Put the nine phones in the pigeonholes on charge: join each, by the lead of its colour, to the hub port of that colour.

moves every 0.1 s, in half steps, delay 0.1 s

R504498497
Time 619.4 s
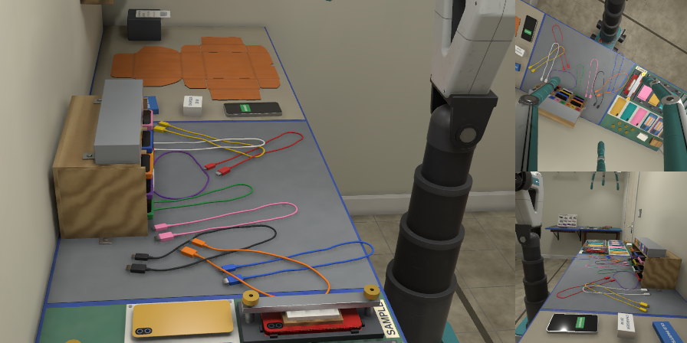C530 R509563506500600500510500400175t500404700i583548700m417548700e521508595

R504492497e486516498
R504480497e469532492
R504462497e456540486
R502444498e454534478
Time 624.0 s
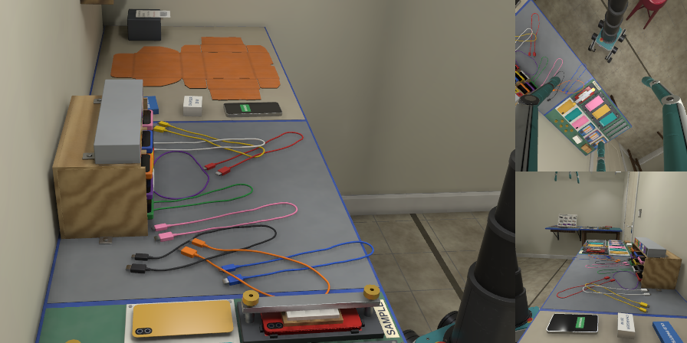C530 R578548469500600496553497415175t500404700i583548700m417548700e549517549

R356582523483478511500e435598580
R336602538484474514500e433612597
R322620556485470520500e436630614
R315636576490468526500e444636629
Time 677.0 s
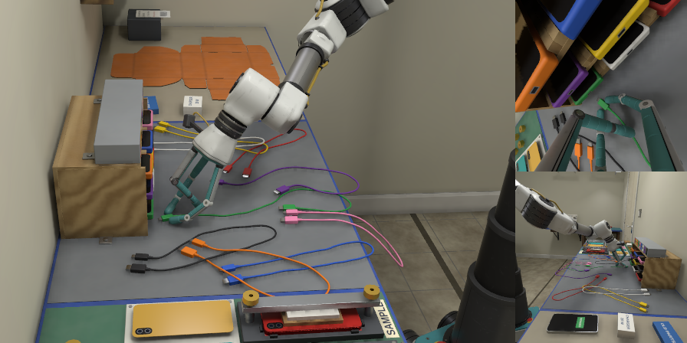C530 R466681517447582477575558533044t500554654i515507700m486508699e552602608

hold
Ri488493498m512493498
Ri478487491m521486491
Ri479489491m520488491
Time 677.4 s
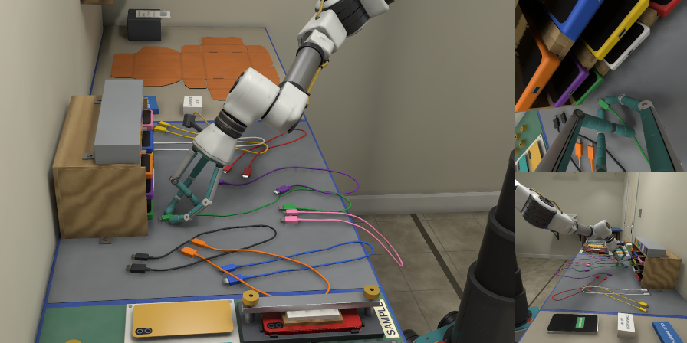C530 R466682517447582477575558533038t500554654i511504699m489504699e552602608

Ri486499495m515499495
Rm515502496
Ri486502496
hold
hold
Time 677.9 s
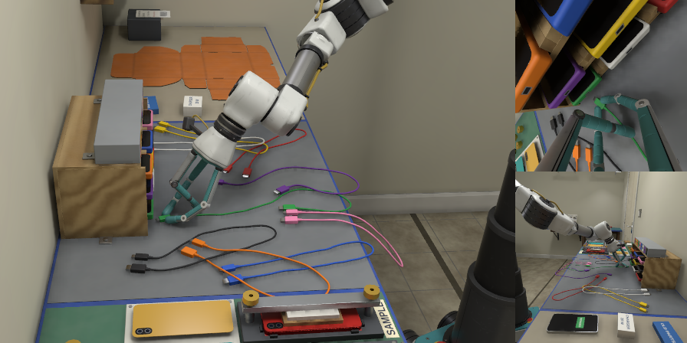C530 R465683517447582477575558533036t500554654i510499697m490499697e553602608

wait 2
R504498501
R506494501500502500500
R508488503500506500500
R512482502500510500500
R514474502500516498500
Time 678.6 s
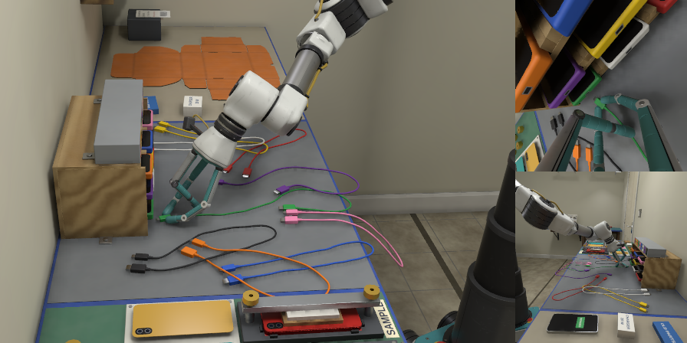C530 R466683517447582478576557531036t500554654i511500698m490501698e553602609

R518468499499522496500
R516468500499528496500
R516470498499530496500
R508474499499528496500
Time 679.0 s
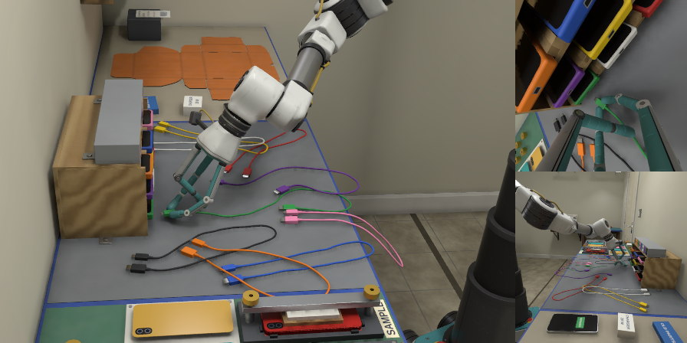C530 R468679518447583482579556524037t500554654i511501698m490501698e553602608

R504480497500522498500
R497486496500518498500
R495490497
R495494497500508500500
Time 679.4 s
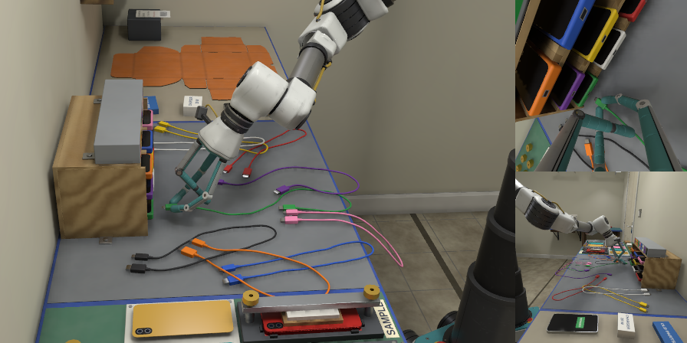C530 R468676518446583489583555513037t500554654i511501698m490502698e552603604

hold
hold
R502496500
hold
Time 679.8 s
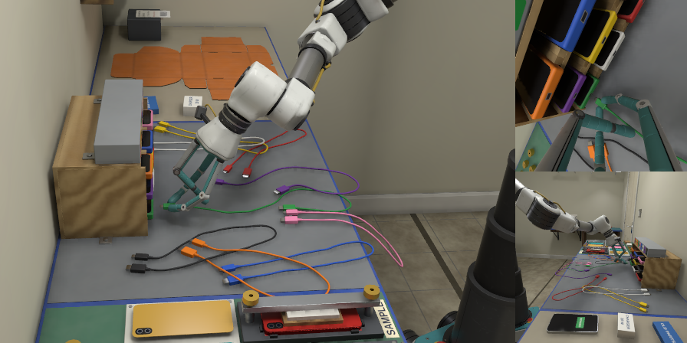C530 R467676518446583491583555511037t500554654i511501698m490502698e552603603

hold
R500494498498504502500
R496492499496508503500
R493494497496508503500
R493494497
R493496497
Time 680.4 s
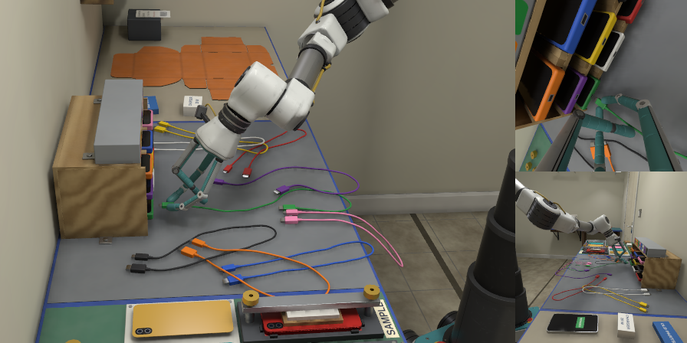C530 R466675518445583491583556508037t500554654i511501698m490502698e552603602

R493496497
hold
R496498499
R496496499
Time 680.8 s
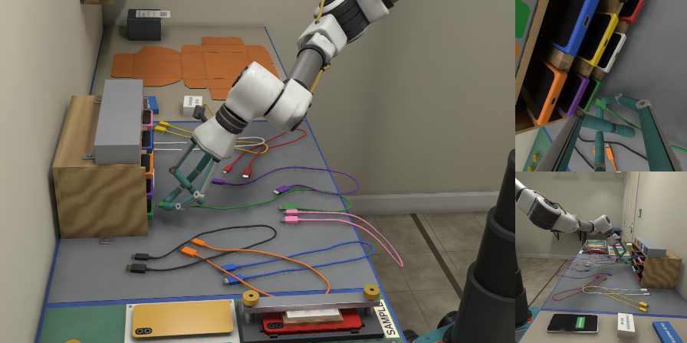C530 R465675518444583491583556507037t500554654i511501698m490502698e552603601

R494496499
R493496497
R492496497
R492496497
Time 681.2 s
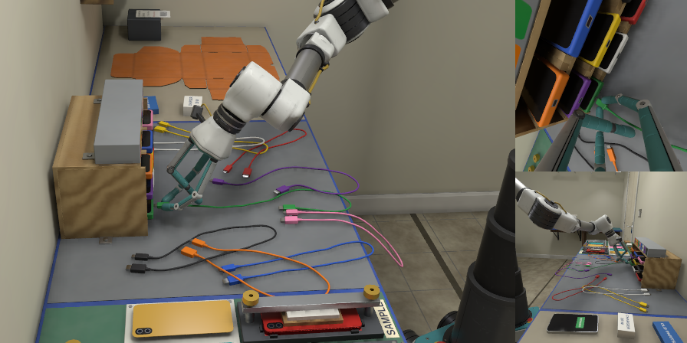C530 R464675518445583491583556507037t500554654i511502698m490502698e552603601

R492494497
hold
R494496499
hold
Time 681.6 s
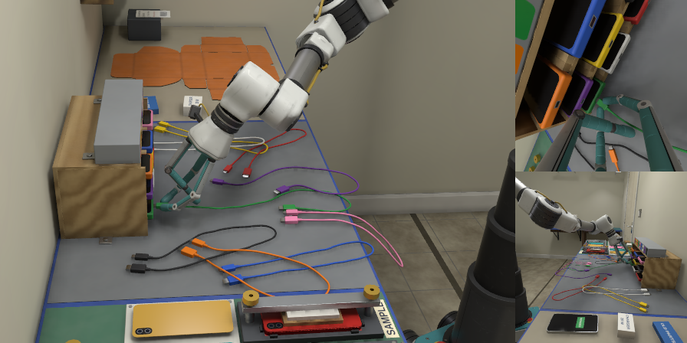C530 R463675517445583491583556507037t500554654i511504698m490504698e552603600

hold
hold
hold
R496496501
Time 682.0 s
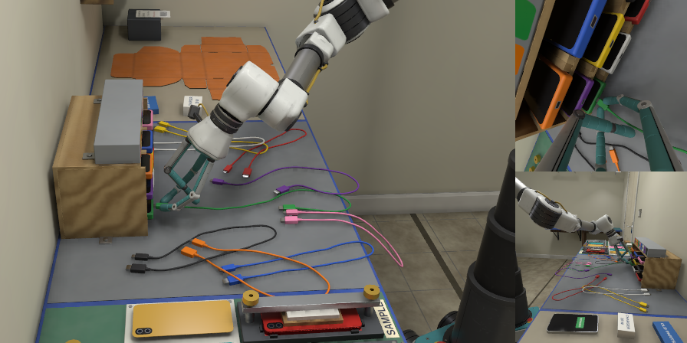C530 R463675517445583491583556507038t500554654i511505698m490504698e552602600

R494494503
R492494501
R490494501
R488494502
R488494500
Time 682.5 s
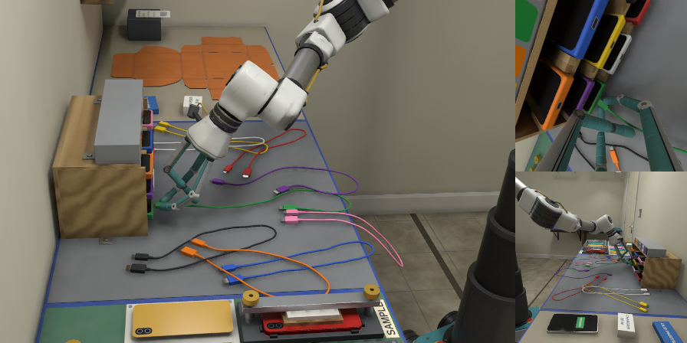C530 R462675517445583491583556507038t500554654i511505698m490505698e551602600

R486496500
R486496500
R486498500
R486498500
